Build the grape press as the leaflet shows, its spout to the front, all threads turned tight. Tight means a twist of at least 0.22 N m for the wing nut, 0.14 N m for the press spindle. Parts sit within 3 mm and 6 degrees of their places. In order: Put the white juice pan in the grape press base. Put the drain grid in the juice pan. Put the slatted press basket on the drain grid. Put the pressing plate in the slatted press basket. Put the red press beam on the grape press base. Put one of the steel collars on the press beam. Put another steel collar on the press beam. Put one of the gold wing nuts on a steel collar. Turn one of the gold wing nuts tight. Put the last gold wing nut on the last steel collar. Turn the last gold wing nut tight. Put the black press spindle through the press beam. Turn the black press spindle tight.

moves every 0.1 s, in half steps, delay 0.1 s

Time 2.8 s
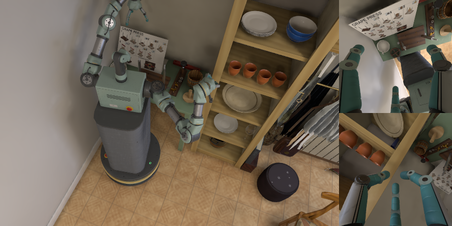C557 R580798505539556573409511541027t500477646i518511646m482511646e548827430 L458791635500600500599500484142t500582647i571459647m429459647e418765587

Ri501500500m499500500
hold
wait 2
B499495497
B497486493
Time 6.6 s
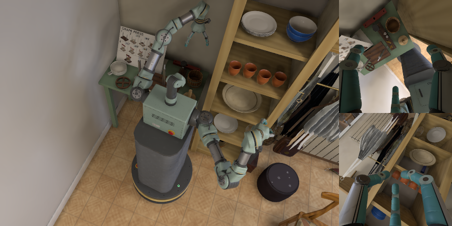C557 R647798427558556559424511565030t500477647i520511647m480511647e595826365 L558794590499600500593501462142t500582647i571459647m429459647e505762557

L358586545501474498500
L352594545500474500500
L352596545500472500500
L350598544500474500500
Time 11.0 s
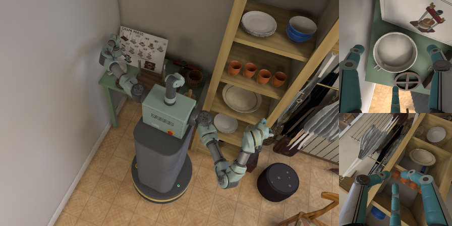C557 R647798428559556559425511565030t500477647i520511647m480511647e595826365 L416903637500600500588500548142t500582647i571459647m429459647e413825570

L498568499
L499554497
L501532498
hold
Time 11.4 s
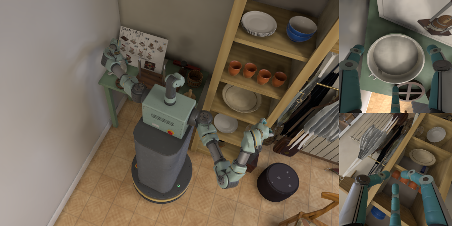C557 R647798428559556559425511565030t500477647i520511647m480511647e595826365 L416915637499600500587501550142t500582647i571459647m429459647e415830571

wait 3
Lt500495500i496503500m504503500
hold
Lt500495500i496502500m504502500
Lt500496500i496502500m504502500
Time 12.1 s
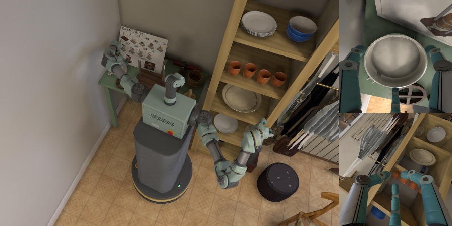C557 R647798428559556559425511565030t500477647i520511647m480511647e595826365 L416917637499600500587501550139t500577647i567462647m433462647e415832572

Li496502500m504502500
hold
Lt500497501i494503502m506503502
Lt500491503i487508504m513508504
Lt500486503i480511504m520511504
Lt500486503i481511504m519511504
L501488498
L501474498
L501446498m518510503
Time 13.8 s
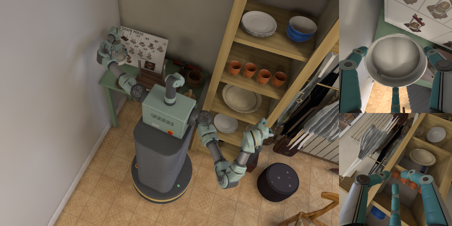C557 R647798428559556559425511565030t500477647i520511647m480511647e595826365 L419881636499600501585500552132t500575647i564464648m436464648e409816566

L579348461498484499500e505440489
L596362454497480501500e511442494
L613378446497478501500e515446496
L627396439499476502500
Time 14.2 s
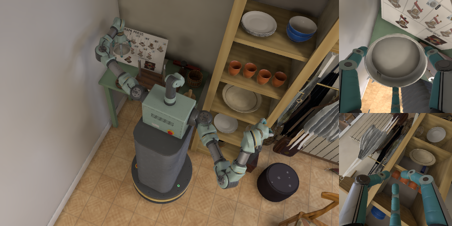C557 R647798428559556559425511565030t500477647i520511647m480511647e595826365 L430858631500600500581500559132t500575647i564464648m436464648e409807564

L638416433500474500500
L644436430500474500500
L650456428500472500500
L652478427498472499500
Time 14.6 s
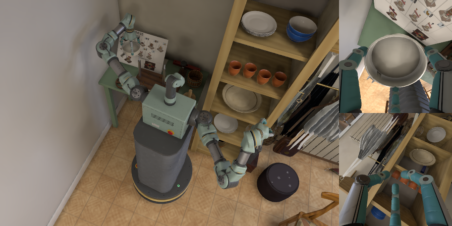C557 R647798428559556559425511565030t500477647i520511647m480511647e595826365 L448845623499600500574501568132t500575647i564464648m436464648e412800565

L652502427498470499500
L642538431498472499500
L625576438498474499500
L598612450499478497500
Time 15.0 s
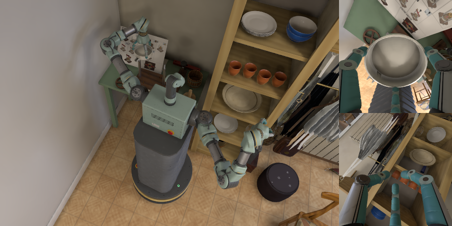C557 R647798428559556559425511565030t500477647i520511647m480511647e595826365 L474843611498600500561501579132t500575647i564464648m436464648e420798570

L567640465499484497500
L536656479i483511503m517511503
L516666490
L502668495e499576513
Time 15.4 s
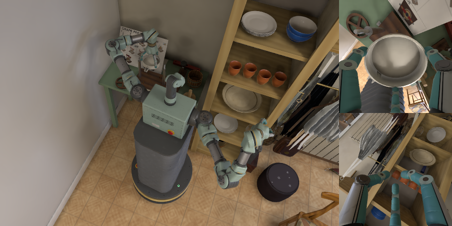C557 R647798428559556559425511565030t500477647i520511647m480511647e595826365 L486859605498600500554501584132t500575647i564464648m436464648e424807576

L500666496
L497650497
L499624497
L499592497
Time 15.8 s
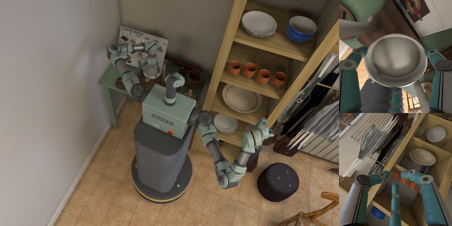C557 R647798428559556559425511565030t500477647i520511647m480511647e595826365 L488888604499600499553501585132t500575647i564464648m436464648e424819578

L499562497
L499538497
L499522497
L499512497
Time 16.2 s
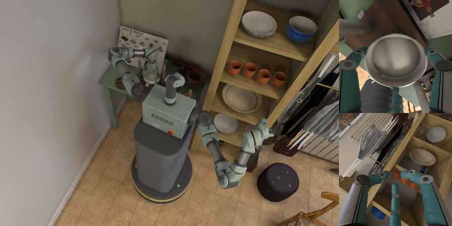C557 R647798428559556559425511565030t500477647i520511647m480511647e595827365 L488900604499600499553501585132t500575647i564464648m436464648e425825578

hold
L498500499
hold
hold
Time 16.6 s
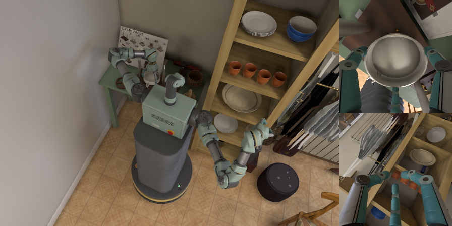C557 R647798428559556559425511565030t500477647i520511647m480511647e595827365 L488903604499600499553501585132t500575647i564464648m436464648e425826579

hold
hold
L498496499
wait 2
L498498499502500501500
L497502497
L497506497502498501500
L497510497
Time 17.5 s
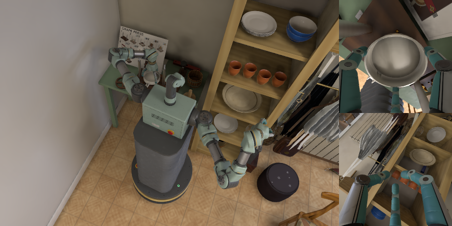C557 R647798428559556559425511565030t500477647i520511647m480511647e595826365 L487903604499600500553501585132t500575647i564464648m436464648e425826578

L499512497
L499512497
L499512497
L499510497
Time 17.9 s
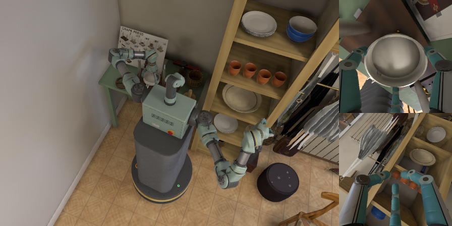C557 R647798428559556559425511565030t500477647i520511647m480511647e595826365 L487906604499600500552501585132t500575647i564464648m436464648e425827579

L499510497
L499510497
L498512499
L498512499
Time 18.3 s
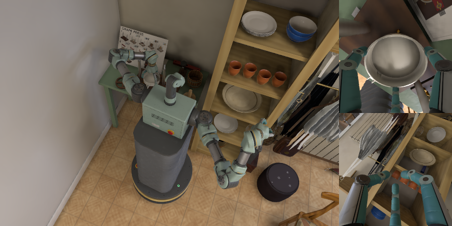C557 R647798428559556559425511565030t500477647i520511647m480511647e595826365 L487908604499600500552501585132t500575647i564464648m436464648e425828579

L498510499
hold
L499496497
hold
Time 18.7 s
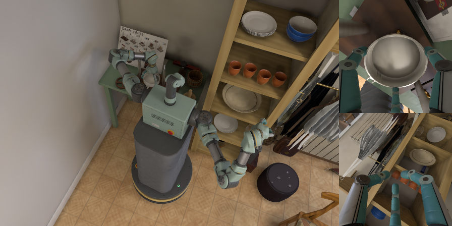C557 R647798428559556559425511565030t500477647i520511647m480511647e595826365 L487909604499600500552500585132t500575647i564464648m436464648e426829579

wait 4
Li484511503m516511503
L500498500t500494502i492505502m507505502
Lt500501500i501500500m499500500
Lt500502500i501499500m499499500
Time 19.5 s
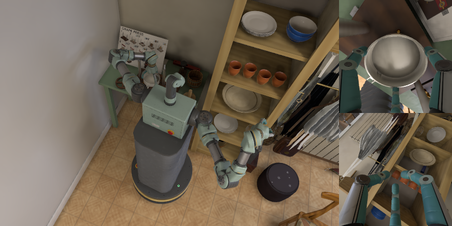C557 R647798428559556559425511565030t500477647i520511647m480511647e595826365 L487909604499600500552501585133t500576647i564464648m436464648e425829579

Lt500502500i503498500m498498500
Lt500503500i503498500m497498500
Lt500505500i504498500m496498500
Lt500504500i503498500m497498500
Li502498500m498498500
hold
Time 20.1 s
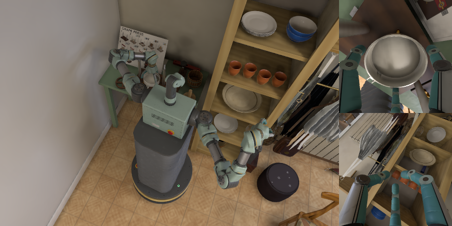C557 R647798428559556559425511565030t500477647i520511647m480511647e595826365 L487909604499600500552501585142t500582647i570460647m430460647e426829579

hold
L499480497m499500500
L499454497
L499444497
L499456497
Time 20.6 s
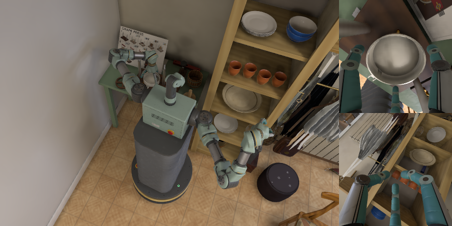C557 R647798428559556559425511565030t500477647i520511647m480511647e595826365 L487906604499600500552501586142t500582647i571459647m429459647e425828579

hold
hold
hold
hold
L498488486500502500500t500495500i496502500m505502500
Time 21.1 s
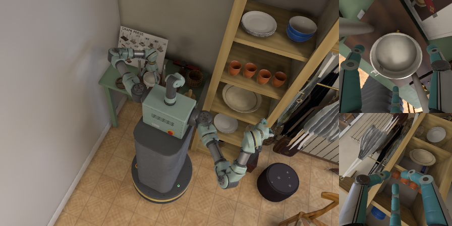C557 R647798428559556559425511565030t500477647i520511647m480511647e595826365 L487902604499600500552501585142t500582647i571459647m429459647e425826578

L493482466t500488500i490506500m511506500
L484480429500506500500i491505499
L473484395501510498500t500491499i492505499m508505499
L451490372501514498500t500494499i492505499m508505499
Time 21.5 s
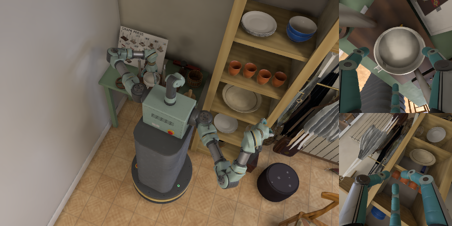C557 R647798428559556559425511565030t500477647i520511647m480511647e595826365 L486900598499600500553501585126t500571647i561465647m439465647e423825577

L426496367501516498500t500494500i490505500m509505500
L397502394500518500500t500494500i490506500m510505500
L372506433500518500500t500493500i490506500m510506500
L356508487498518499500t500493500i490506500m510505500
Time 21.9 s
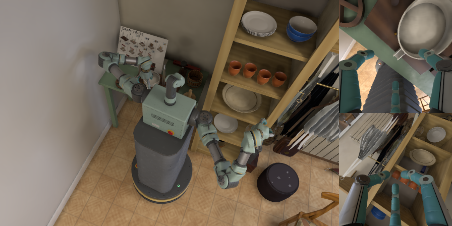C557 R647798428559556559425511565030t500477647i520511647m480511647e595827365 L477900581500600501559499580108t500565647i552470647m448470647e410826567

L349510532498518499500t500492500i490506500m510506500
L350510568498516499500t500492500i490506500m510506500
L355510590500514500500t500492500i490506500m510506500
L369510599500512500500t500492500i490506500m510506500
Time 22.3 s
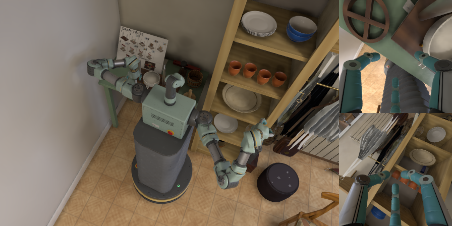C557 R647798428559556559425511565030t500477647i520511647m480511647e595826365 L452901584500600500567500574081t500554647i539478647m461477647e395827549

L385512597502510501500t500492500i495502500m505503500
L409514584501508503500t500489500i495502500m505503500
L433514564501506503500t500488500
L459516541t500499499i497502499m503502499
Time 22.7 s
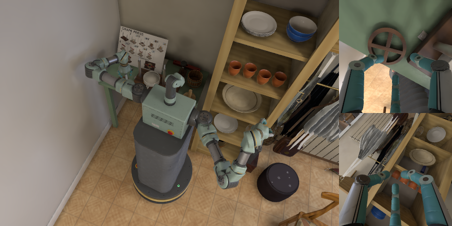C557 R647798428559556559425511565030t500477647i520511647m480511647e595826365 L436903597501600500571500571065t500545647i533481647m467481647e392827545

L479518521t500496499i492505498m508505498
L492516507i499501500m502501500
L499512502t500491499i494504498m507504498
Lt500498501i503498501m496498501
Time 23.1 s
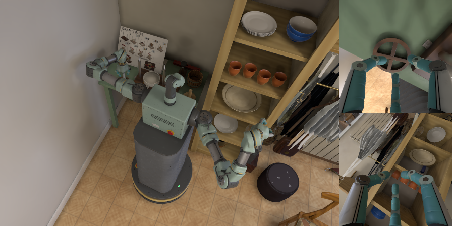C557 R647798428559556559425511565030t500477647i520511647m480511647e595826365 L431907602500600500572500569051t500538646i527484646m473485646e393827547

L501502498t500498501i503498501
Lm495497501
hold
hold
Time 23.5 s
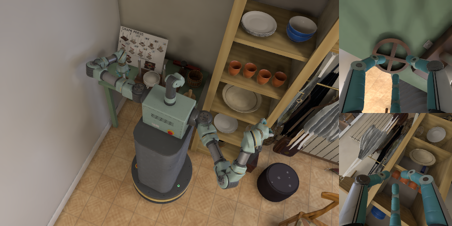C557 R647798428559556559425511565030t500477647i520511647m480511647e595826365 L431908602500600500572500569054t500535647i530483647m470483647e393828547

Lt500495502i501499500m499499500
hold
Lt500494501
Lt500492499
Lt500491499
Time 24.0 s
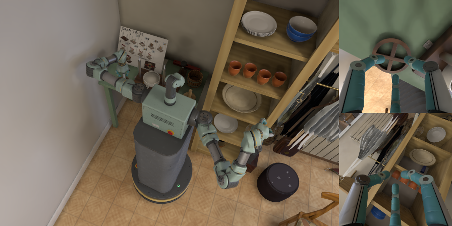C557 R647798428559556559425511565030t500477647i520511647m480511647e595826365 L431908602500600500572500569052t500531649i531482647m469482647e393828547

Lt500491499
Lt500492499
hold
hold
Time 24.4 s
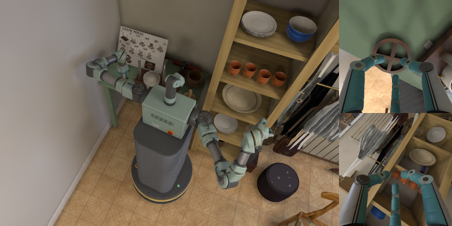C557 R647798428559556559425511565030t500477647i520511647m480511647e595826365 L431908602500600500572500569045t500520647i531482647m469482647e393828547

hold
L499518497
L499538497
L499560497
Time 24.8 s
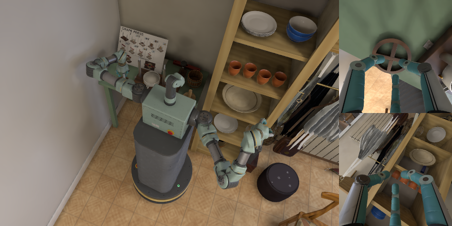C557 R647798428559556559425511565030t500477647i520511647m480511647e595826365 L431909602500600500572500569043t500517647i531482647m469482647e393828547

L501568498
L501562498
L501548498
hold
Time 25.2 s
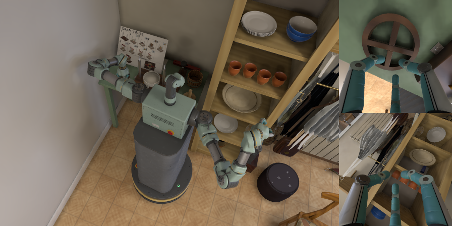C557 R647798428559556559425511565030t500477647i520511647m480511647e595826365 L431918602500600500572500570043t500517647i531482647m469482647e395829550

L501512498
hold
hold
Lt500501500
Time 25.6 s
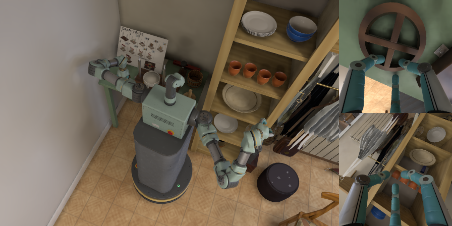C557 R647798428559556559425511565030t500477647i520511647m480511647e595826365 L431921602500600500572500569043t500517647i531482647m469482647e396830551

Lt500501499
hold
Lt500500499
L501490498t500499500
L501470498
